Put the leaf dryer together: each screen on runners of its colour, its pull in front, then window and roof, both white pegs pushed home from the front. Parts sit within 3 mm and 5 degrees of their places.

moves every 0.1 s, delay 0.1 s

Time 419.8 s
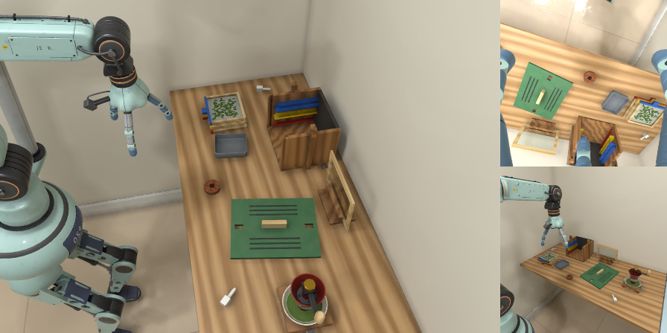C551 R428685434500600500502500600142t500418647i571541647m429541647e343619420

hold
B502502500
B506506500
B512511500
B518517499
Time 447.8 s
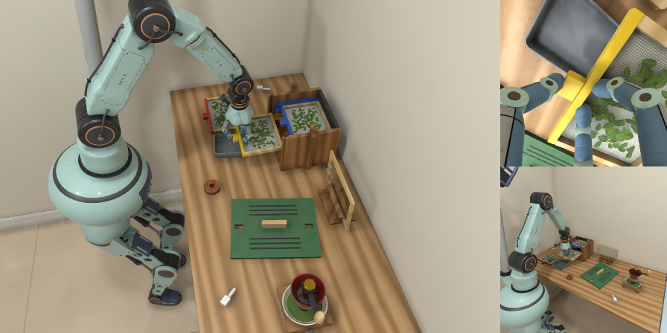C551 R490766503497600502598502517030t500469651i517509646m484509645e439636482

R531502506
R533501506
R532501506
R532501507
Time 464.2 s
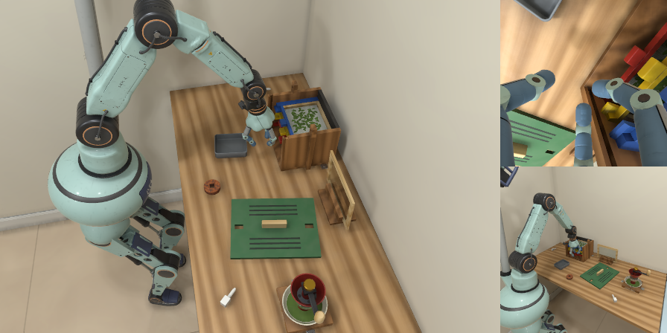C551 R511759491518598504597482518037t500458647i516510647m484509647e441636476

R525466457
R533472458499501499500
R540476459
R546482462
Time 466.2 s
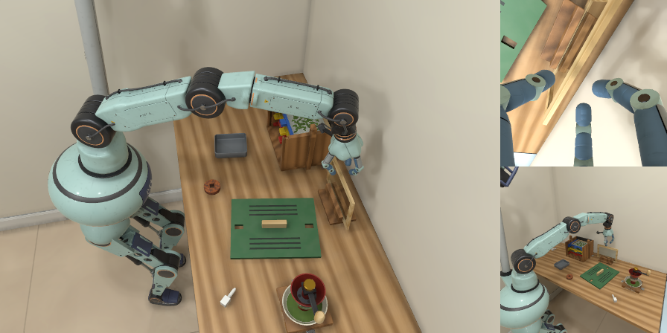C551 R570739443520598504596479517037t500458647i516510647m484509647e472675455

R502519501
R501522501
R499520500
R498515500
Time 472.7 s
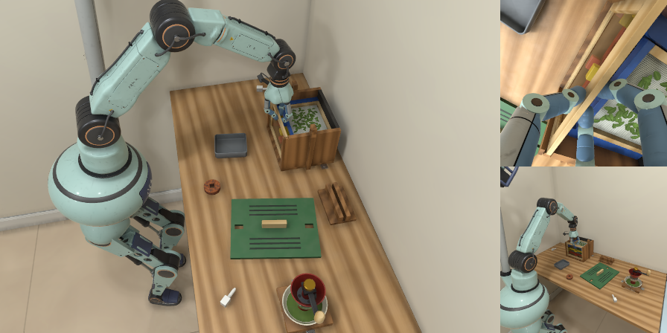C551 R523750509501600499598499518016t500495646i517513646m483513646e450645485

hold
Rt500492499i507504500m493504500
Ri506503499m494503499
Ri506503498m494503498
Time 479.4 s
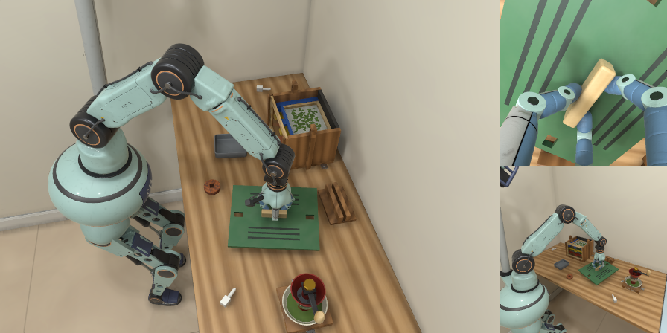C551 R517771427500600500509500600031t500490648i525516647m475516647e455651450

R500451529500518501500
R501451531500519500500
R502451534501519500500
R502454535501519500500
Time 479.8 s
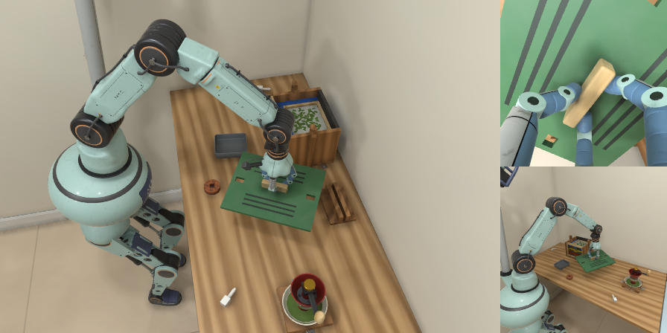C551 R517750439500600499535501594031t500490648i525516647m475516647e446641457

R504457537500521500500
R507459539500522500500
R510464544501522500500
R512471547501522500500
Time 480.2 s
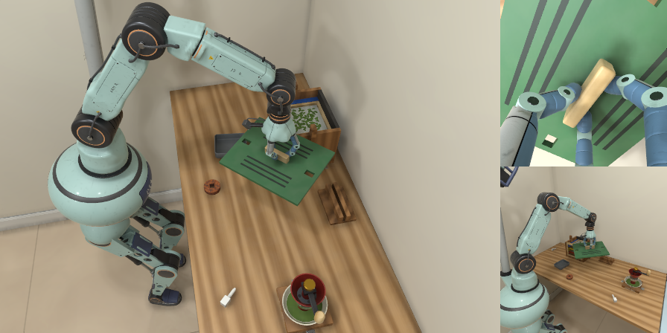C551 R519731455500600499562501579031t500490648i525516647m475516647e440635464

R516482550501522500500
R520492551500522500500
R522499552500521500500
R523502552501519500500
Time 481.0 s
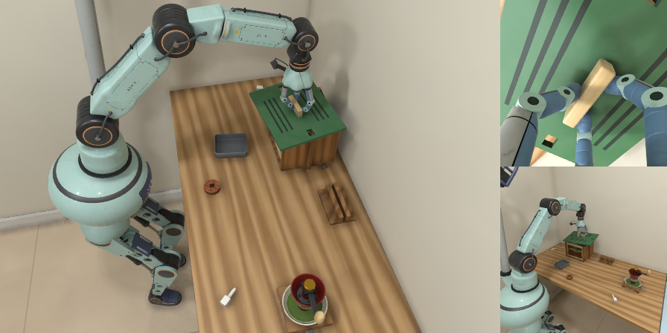C551 R535724496499600499594501534031t500489648i525516647m475516647e453647481

R516504532500508500500
R510503521500505499500
R504501510
hold
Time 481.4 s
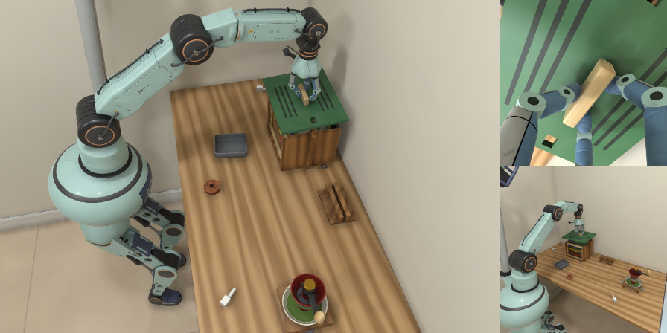C551 R543727514499600499598501519031t500489648i525516647m475516647e461658489

hold
hold
R500499500
R502501500500500502500
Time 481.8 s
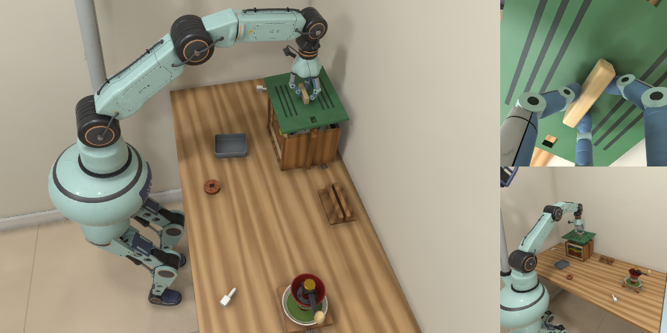C551 R543727514500600500598500518031t500489648i525516647m475516647e461659489

R504505499500500505500
R504508498500499506500
R503510498500499505500
R501510499500500503500
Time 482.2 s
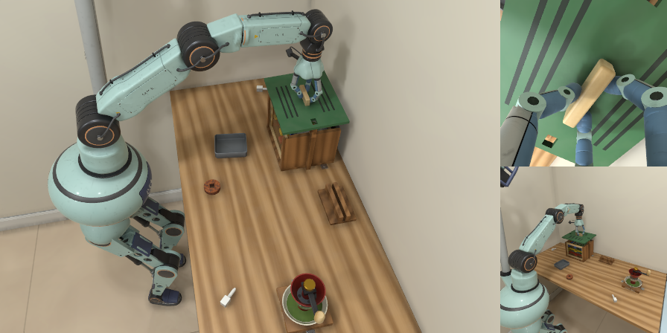C551 R545729514494600500598506519031t500489648i525516647m475516647e465665490

R500510499
R500512500
R500517500
R500518500
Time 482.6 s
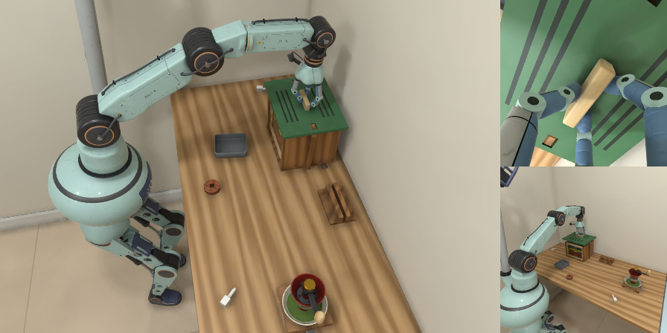C551 R545734513491600500598509519031t500489648i525516647m475516647e467669490

R500515500
R500509500
R500503500
hold
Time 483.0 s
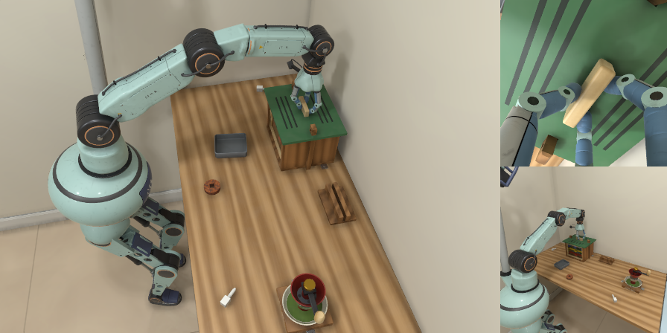C551 R545741513491600500598509519031t500489648i525516647m475516647e467669490

hold
Rt500492498i509505500m491505500
hold
Rt500492498
R500501500t500492497i509506499m491506499
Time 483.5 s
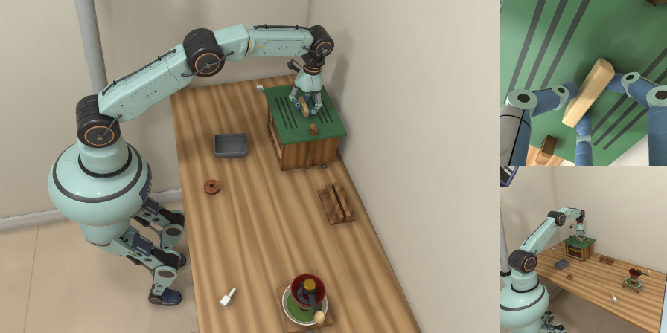C551 R545741513491600500598509519044t500483646i531519647m469519647e467669490

R500501500t500488500i505502500m495502500
Rt500485502i502500500m498501500
Rm501499500
Rt500494501i499499500
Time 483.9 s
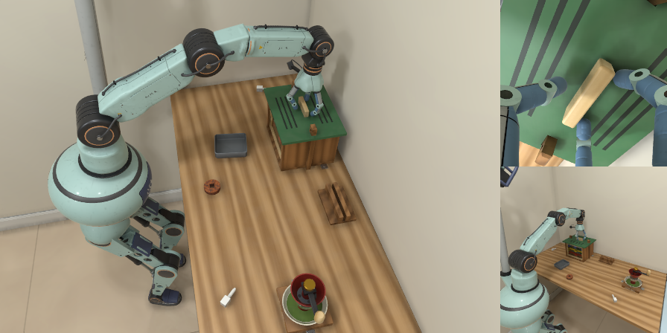C551 R545741513491600500598509519061t500470646i537522647m463522647e467669490

Rm501499500
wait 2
R502491500
R503482502
R502476507500499500500
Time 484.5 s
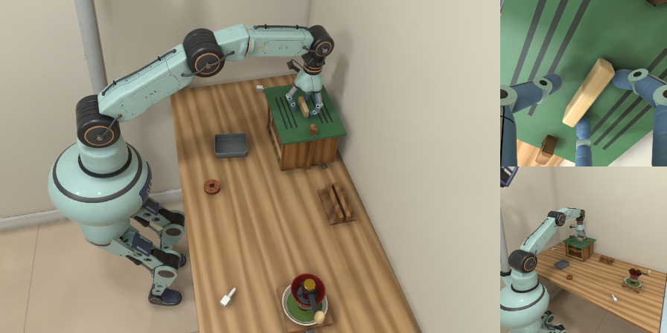C551 R545740513491600500598509519062t500466646i536521647m464521647e467670490

R498476514
R490479527500498500500
R482486539501498500500
R475493549502498499500
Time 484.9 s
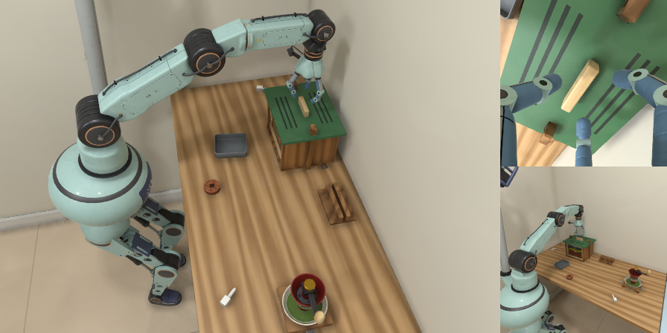C551 R545731518491600500598509520062t500466646i536521647m464521647e467670493

R471499551502497499500
R470504551502497499500
R470509552502497499500
R472517549502497499500
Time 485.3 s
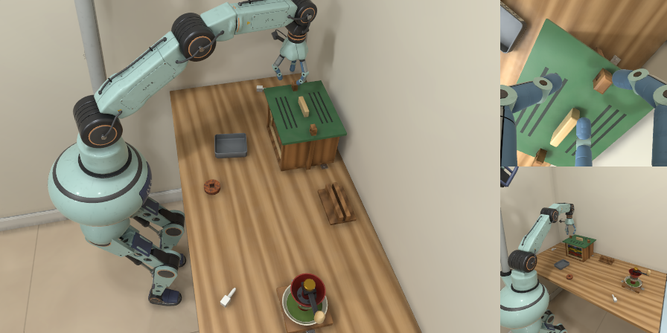C551 R532729542493600502597507525062t500466646i536521647m464521647e459663502

R473524548503497499500
R475530545
R477534543502497499500
R479538541502497499500
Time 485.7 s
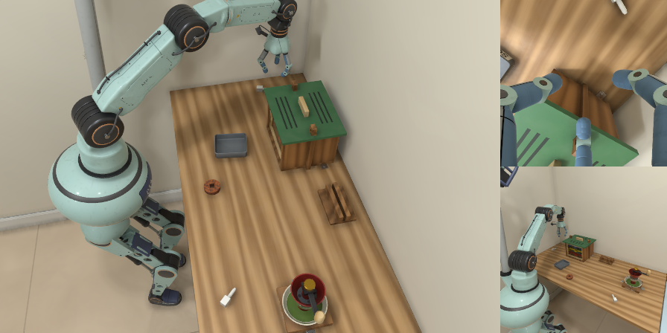C551 R521738562494600504596505528062t500466646i536521647m464521647e454663511

R481541540502497499500
R482544538502497499500
R484543535503498499500
R485542532503498499500
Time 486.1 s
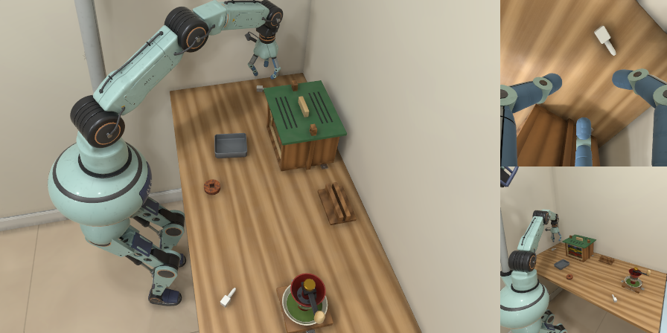C551 R512756580495600505594503533062t500466646i536521647m464521647e453671520

R488539528502498499500
R492531518
R496522509
R499511502
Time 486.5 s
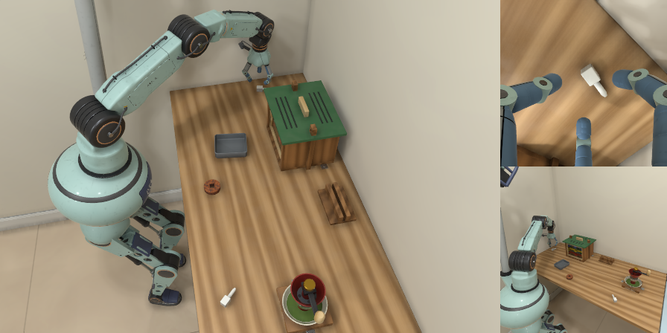C551 R507772591496600508594501535062t500466646i536521647m464521647e452681528

hold
hold
hold
R501506500501500500500
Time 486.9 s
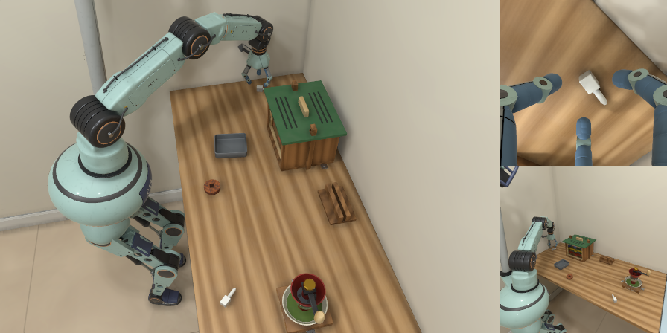C551 R507775592496600508594501535062t500466646i536521647m464521647e453683528

R501513500501501500500
R501519499501502501500
R501522499502502501500
R501519500
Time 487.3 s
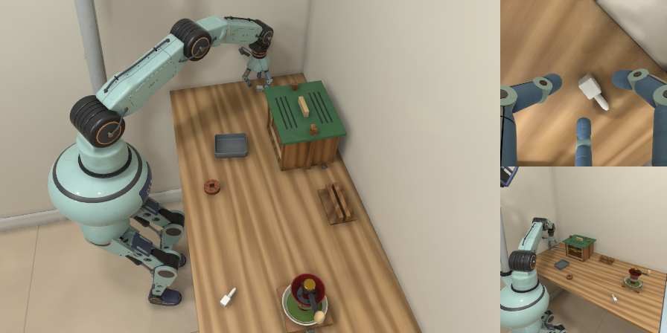C551 R507780592496599509594501534062t500466646i536521647m464521647e453685528

R500515500
R500507500
hold
hold
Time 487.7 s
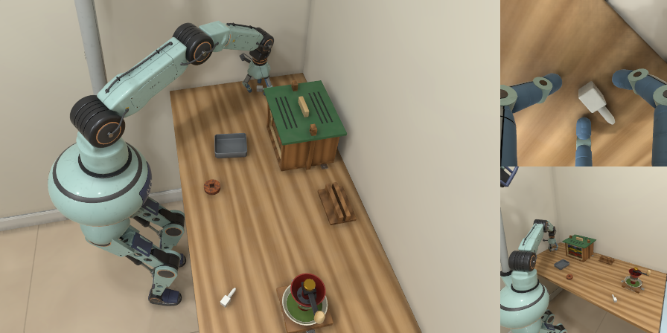C551 R508786592495599511594501533062t500466646i536521647m464521647e455689529

Rt500510500i492495500m508495500
Rt500511501i494496503m506496503
Rt500512500i491494500m509495500
Rt500508500i490494499m510494499
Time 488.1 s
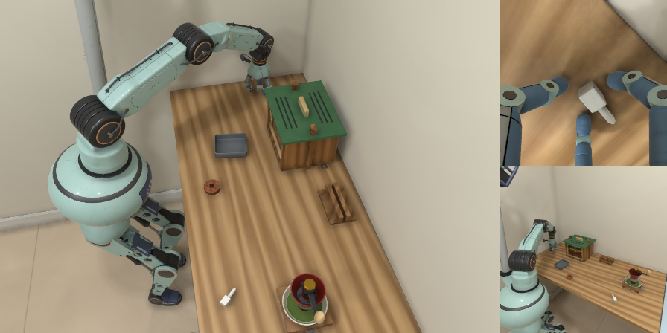C551 R508786591496599511594501533049t500475647i531518648m469518648e454688529

Ri488493497m512493497
Ri489494498m511494498
Ri490494498m510494498
Ri490494498m510494498
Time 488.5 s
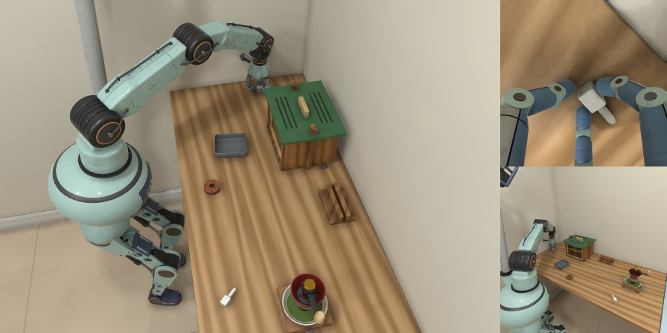C551 R508786591496599511594501533026t500481647i519511646m481511646e454688529

Ri490494497m510494497
Ri488495496m511495496
Ri489498496m510497496
hold
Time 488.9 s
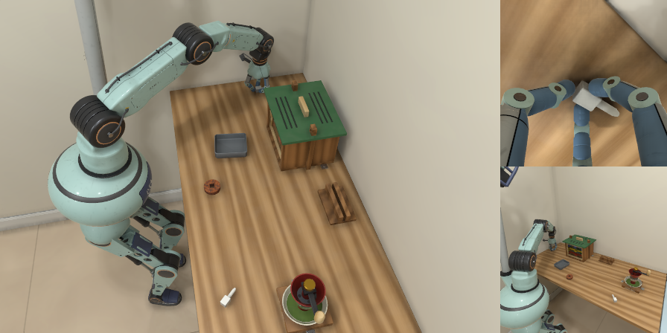C551 R508786591496599511594501533019t500481647i516505646m484506646e454688529

R500499500i490500496
R500491500
R500480499
R502468491500501500500
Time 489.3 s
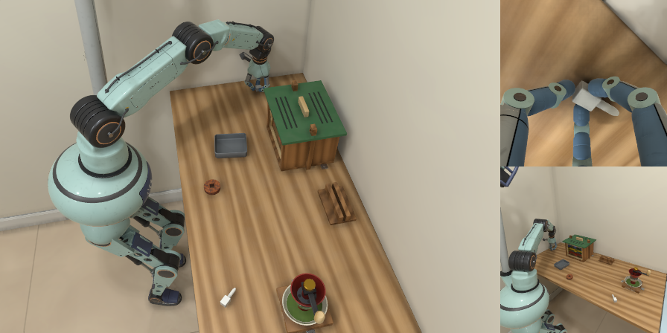C551 R508783592496599511594501533019t500481647i516505646m484506646e454687528

R504460481499503500500
R506456469499504500500
R506455461499503500500
R506456457499503500500
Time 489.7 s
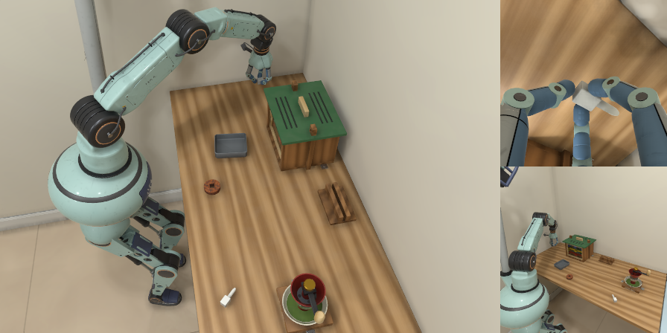C551 R509766582497599510596500529019t500481647i516505646m484506646e453673522

R506456456
R506459456499502501500
R508460454499503501500
R511465451499504500500
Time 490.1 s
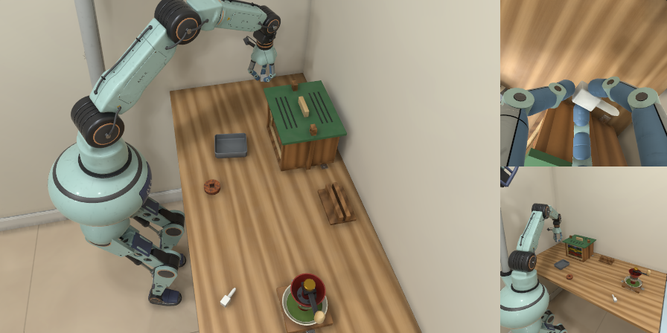C551 R511750565497599510597500526019t500481647i516505646m484506646e450656509

R513472450498504500500
R517483454498505500500
R518496464498505501500
R517506477498504501500
